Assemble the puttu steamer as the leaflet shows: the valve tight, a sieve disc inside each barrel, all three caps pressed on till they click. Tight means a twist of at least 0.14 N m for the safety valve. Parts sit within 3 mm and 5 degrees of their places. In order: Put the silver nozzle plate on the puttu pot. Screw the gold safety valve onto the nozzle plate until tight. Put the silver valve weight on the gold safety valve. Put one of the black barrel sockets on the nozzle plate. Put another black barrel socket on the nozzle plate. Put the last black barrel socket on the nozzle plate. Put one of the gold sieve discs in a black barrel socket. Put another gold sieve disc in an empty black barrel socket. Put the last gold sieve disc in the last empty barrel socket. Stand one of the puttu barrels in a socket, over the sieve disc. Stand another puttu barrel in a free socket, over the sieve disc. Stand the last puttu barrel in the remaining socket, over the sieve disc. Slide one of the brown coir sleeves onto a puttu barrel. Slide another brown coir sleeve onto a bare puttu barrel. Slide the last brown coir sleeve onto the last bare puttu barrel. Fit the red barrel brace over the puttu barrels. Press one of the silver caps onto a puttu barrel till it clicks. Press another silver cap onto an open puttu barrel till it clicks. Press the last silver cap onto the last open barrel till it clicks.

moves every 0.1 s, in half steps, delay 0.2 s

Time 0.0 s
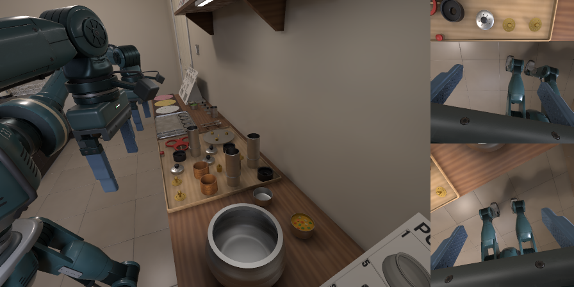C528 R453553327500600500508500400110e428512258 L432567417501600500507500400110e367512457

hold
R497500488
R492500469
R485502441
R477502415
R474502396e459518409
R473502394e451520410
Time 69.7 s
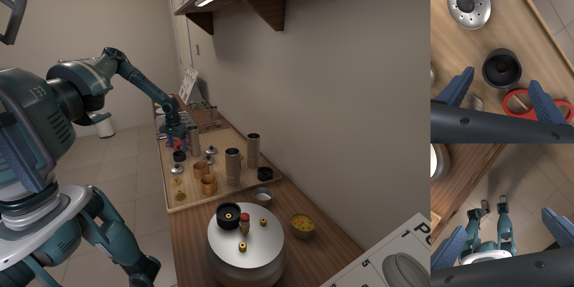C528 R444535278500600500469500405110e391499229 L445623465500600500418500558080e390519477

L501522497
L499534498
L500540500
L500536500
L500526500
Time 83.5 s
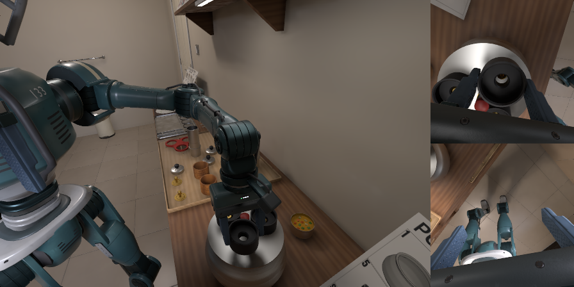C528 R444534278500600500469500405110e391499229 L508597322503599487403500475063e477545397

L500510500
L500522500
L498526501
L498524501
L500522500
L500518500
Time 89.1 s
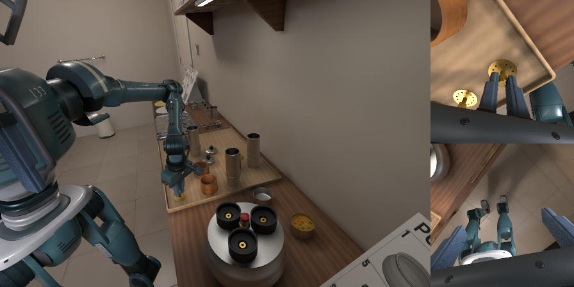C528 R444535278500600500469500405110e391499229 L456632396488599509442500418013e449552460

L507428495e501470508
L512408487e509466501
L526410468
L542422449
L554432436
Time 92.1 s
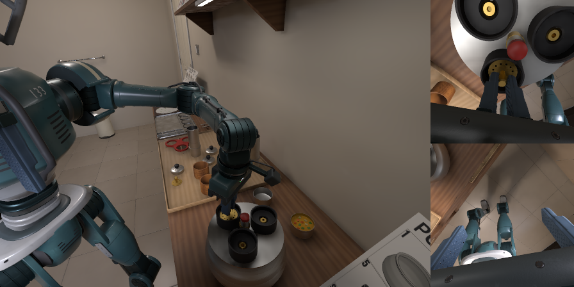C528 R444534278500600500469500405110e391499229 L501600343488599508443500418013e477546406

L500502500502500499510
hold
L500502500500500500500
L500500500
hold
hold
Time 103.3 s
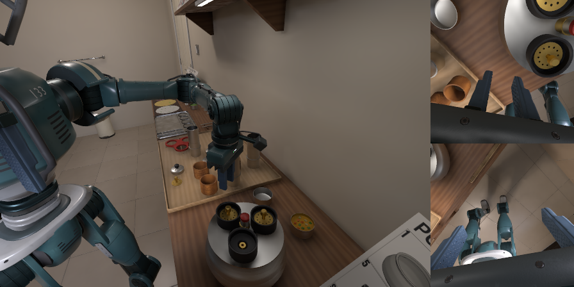C528 R444535278500600500469500405110e391499229 L499596364497600502451500413030e472544431

L427526581502474506500e445494584
L427526581502474506500
L427524581500474506500
L427522581500476506500
L429522580501476504500
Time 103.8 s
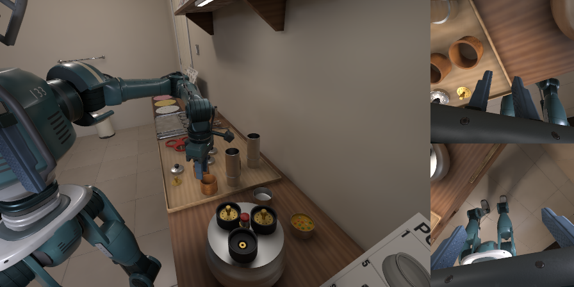C528 R444535278500600500469500405110e391499229 L480602385493600502472500404030e458544453

L428524578501474504500
L428524578500474506500
L430528577500476506500
L437544568500480504500
L450560554499484503500
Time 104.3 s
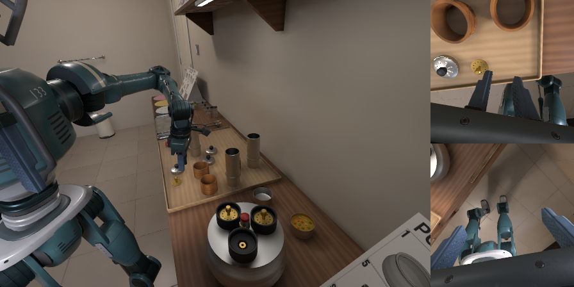C528 R444535278500600500469500405110e391499229 L462608404489599501493500400030e435539471

L471560531501490502500
L488550513
L497528503
hold
hold
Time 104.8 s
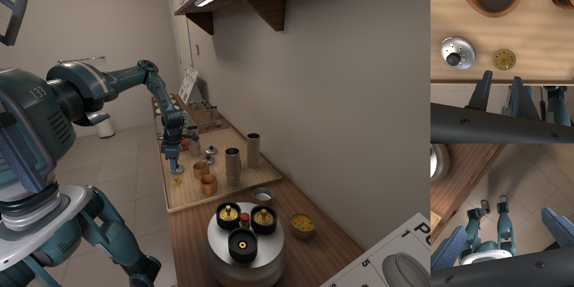C528 R444535278500600500469500405110e391499229 L449622418486599499508500400030e423534476

hold
L501518497
L500536496
L500540496
L501534497500498500500
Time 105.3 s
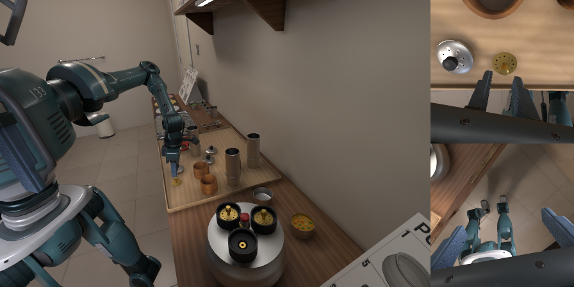C528 R444535278500600500469500405110e391499229 L449626418486599499508500400030e424535476

L500522500
hold
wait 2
L500500500500500500470
hold
hold
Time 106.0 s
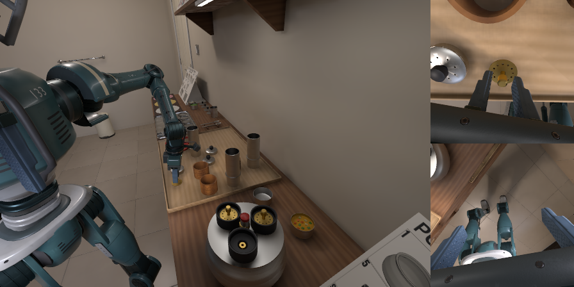C528 R444535278500600500469500405110e391499229 L449632418486599499509500400030e428538474

hold
hold
hold
L501488497
L503470497
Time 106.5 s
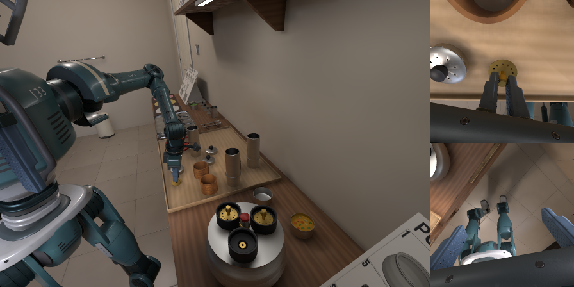C528 R444535278500600500469500405110e391499229 L449632418486599499509500400013e428538474

L513454480
L531444449
L546442426
L551442417e576526459
L550444415
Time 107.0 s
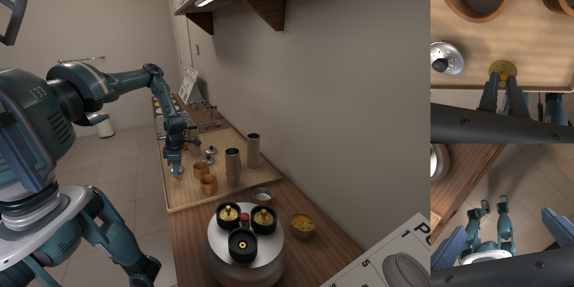C528 R444534278500600500469500405110e391499229 L452623412486599499509500400013e430538474

L551446417
L548448416
L550450415
L550452415
L551452413
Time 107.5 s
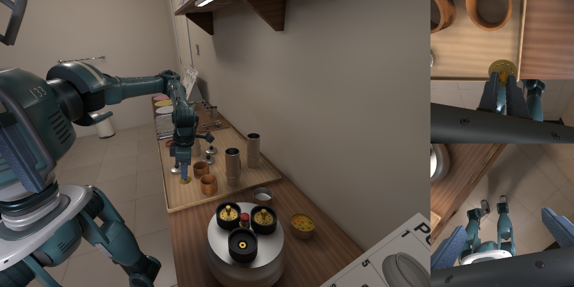C528 R444535278500600500469500405110e391499229 L466608390486599499509500400013e450544461

L551452413
L553456412501500497500
L553458412
L553462410
L554466410e535480404
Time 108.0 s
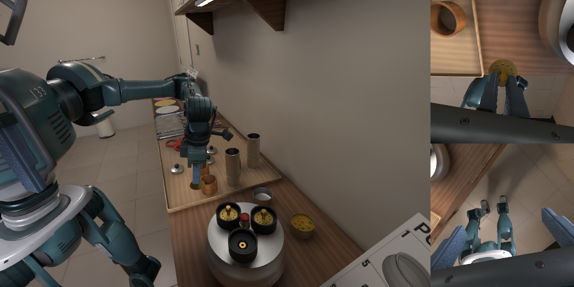C528 R444535278500600500469500405110e391499229 L480595367486599499509500400013e468544439

L556470407
L556476407
L556482407
L557490406
L557504406
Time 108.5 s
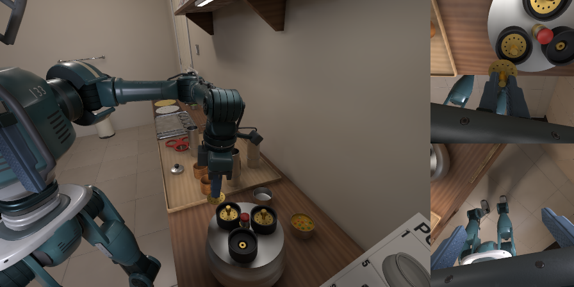C528 R444535278500600500469500405110e391499229 L495586342485599499509501400013e477540412

L546520426
L525536460
L509536490
L503522501
hold
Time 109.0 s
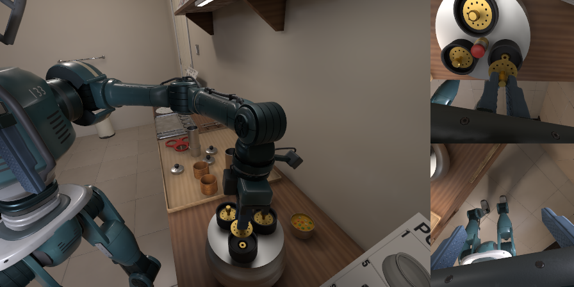C528 R444535278500600500469500405110e391499229 L507589322486599499509500400013e476539386

hold
hold
L500514500
L501526497
L499530498
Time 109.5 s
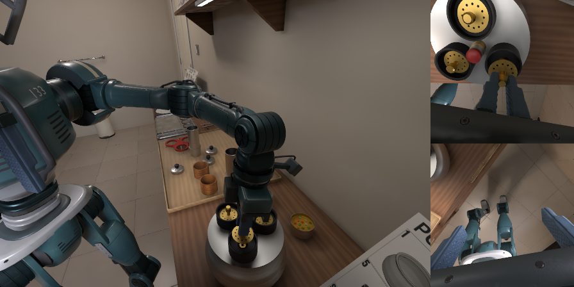C528 R444535278500600500469500405110e391499229 L508591322486599499509500400013e476541386

L500526500
L500526500
L500522500e500504500
L499512498
hold
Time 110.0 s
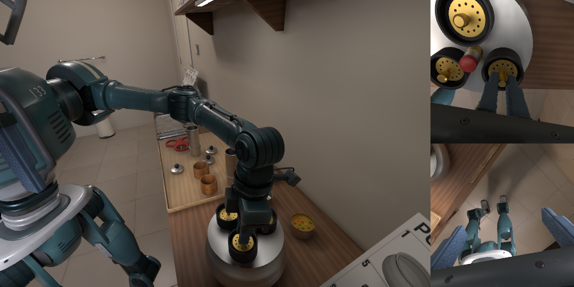C528 R444535278500600500469500405110e391499229 L508598322486599499509500400013e476544386

hold
L500504500
L500504500500500500510
L500504500500500500509
hold
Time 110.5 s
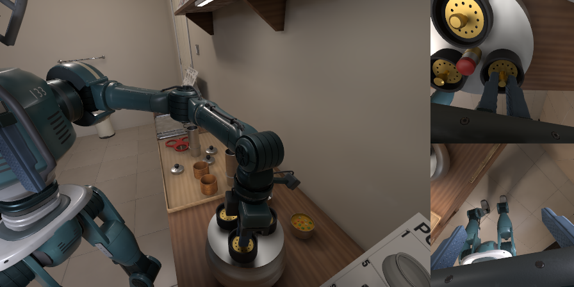C528 R444534278500600500469500405110e391499229 L508600322486599499509500400013e476544386

hold
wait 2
L500482500
L500462506500500500540
L503448529500500500540
L502448555499500498540
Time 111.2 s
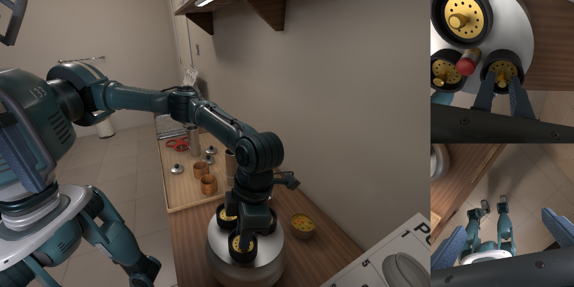C528 R444535278500600500469500405110e391499229 L508599322486599499509500400022e476544386

L502468581500500496539
L502494598500500496500
L503506604501500497500e496502605
L503508604501500497500e490496601
L503506604501500497500
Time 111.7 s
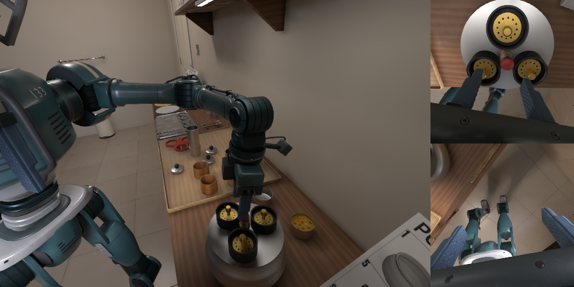C528 R444535278500600500469500405110e391499229 L508589338489599499509500400060e478541404

L503506604500500496500
L503506604500500496500
L501506605
L501506605501500497500
L503508604502500495500
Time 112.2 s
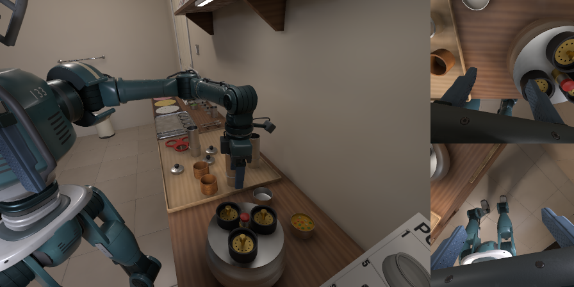C528 R444535278500600500469500405110e391499229 L508591366494600499509499400072e472541430

L503506604e454490574
L503506604501500497500
L503506600500500496500
L502506596500500496500
L502504577501500497500
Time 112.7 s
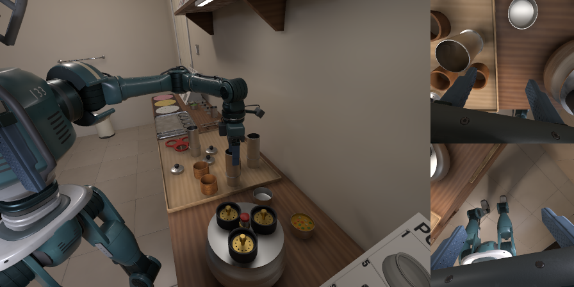C528 R444534278500600500469500405110e391499229 L508593394497600499509500400072e461540451

L501502551501500497500
L502502527
hold
L500500500
hold
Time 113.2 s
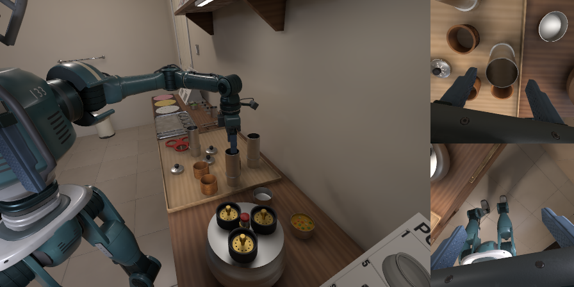C528 R444535278500600500469500405110e391499229 L508594412500600500509500400072e451539460

L499502498
L499514498
L497530499
L498546501
L500554500
L500548500
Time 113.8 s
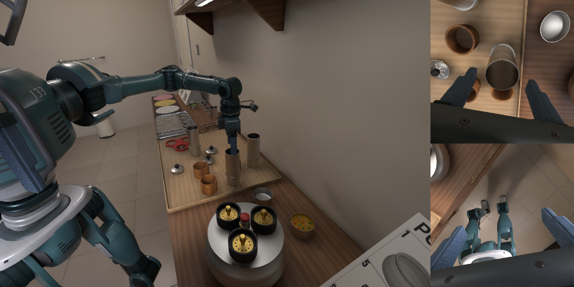C528 R444535278500600500469500405110e391499229 L508597412500600500509500400072e451540460

L500534500
L500516500
hold
hold
hold
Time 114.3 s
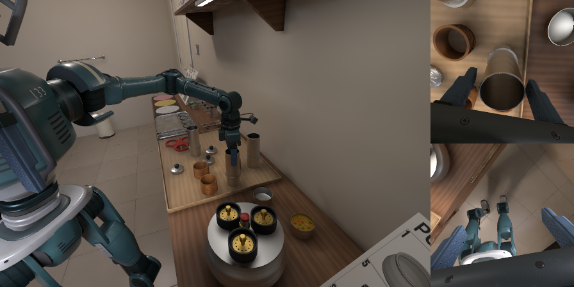C528 R444535278500600500469500405110e391499229 L508607412500600500509500400072e452543460

L500500500500500500460
L500500500500500500460
L500500500500500500460
L500500500500500500460
L500500500500500500490
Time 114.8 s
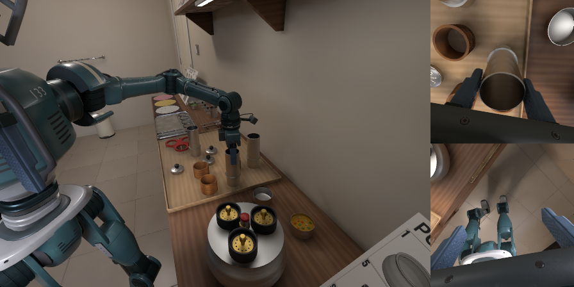C528 R444535278500600500469500405110e391499229 L508607412500600500509500400054e452543460

L500500500500500500490
L500490500500500500490
L501472497
L500452478e509482494
L499440449
L499434427
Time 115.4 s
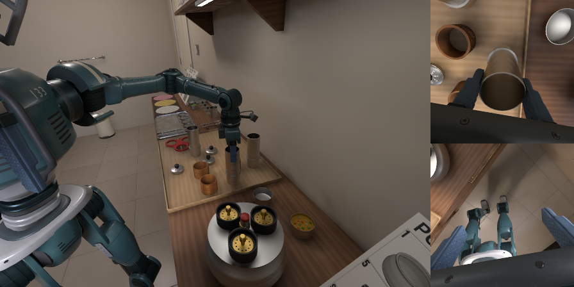C528 R444535278500600500469500405110e391499229 L508603411500600500509500400053e451542460

L499436416
L498438415
L498438415
L499438412
L499440410
